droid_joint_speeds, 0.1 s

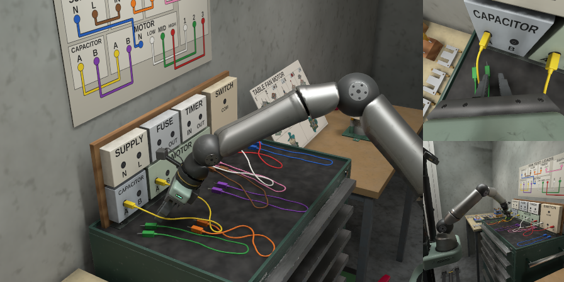R joints 14 44 46 85 -47 31 22, 717 202 996, 52 25 -82, 43 -90 0, 22. Torso joints 498. Camera -6 1069 1732, 49 -76 -43, -85 -53 -3

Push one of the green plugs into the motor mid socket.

[-0.16, 0.08, -0.06, -0.15, -0.02, 0.05, 0.04, 0.80, 0.000]
